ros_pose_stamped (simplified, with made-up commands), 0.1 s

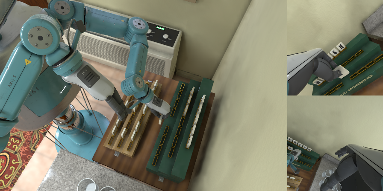R 466 38 636, 0 0 -100, 100 0 0, 96, tips 15 -12 123, 21 106 124, 4 106 125. L 543 221 264, 11 4 -99, -94 -32 -12, 0, tips 15 -36 124, 17 -54 126, 7 -44 63. Base. Camera 699 -92 1148, -28 35 -89, 80 60 -2
right_pose: {position: {x: 0.4664, y: 0.0378, z: 0.6359}, orientation: {x: -0.707, y: -0.707, z: 0.000, w: 0.000}}
right_gripper: {position: 0.0960}
right_thumb: {thumb_x: 0.0150, thumb_y: -0.0120, thumb_z: 0.1231}
right_index: {index_x: 0.0212, index_y: 0.1056, index_z: 0.1243}
right_middle: {middle_x: 0.0040, middle_y: 0.1063, middle_z: 0.1253}
left_pose: {position: {x: 0.5432, y: 0.2212, z: 0.2642}, orientation: {x: -0.813, y: 0.580, z: -0.034, w: 0.050}}
left_gripper: {position: 0.0000}
left_thumb: {thumb_x: 0.0154, thumb_y: -0.0359, thumb_z: 0.1239}
left_index: {index_x: 0.0166, index_y: -0.0538, index_z: 0.1256}
left_middle: {middle_x: 0.0066, middle_y: -0.0442, middle_z: 0.0634}
base: {forward: 0.0000, left: 0.0000, turn_left: 0.000}

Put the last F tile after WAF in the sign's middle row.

right_pose: {position: {x: 0.4664, y: 0.0379, z: 0.6360}, orientation: {x: -0.707, y: -0.707, z: 0.000, w: 0.000}}
left_pose: {position: {x: 0.5831, y: 0.2620, z: 0.2595}, orientation: {x: -0.813, y: 0.579, z: -0.036, w: 0.051}}
left_gripper: {position: 0.0001}
left_thumb: {thumb_x: 0.0163, thumb_y: -0.0454, thumb_z: 0.1206}
left_index: {index_x: 0.0183, index_y: -0.0441, index_z: 0.1219}
left_middle: {middle_x: 0.0066, middle_y: -0.0441, middle_z: 0.0632}
base: {forward: -0.0001, left: -0.0001, turn_left: 0.000}
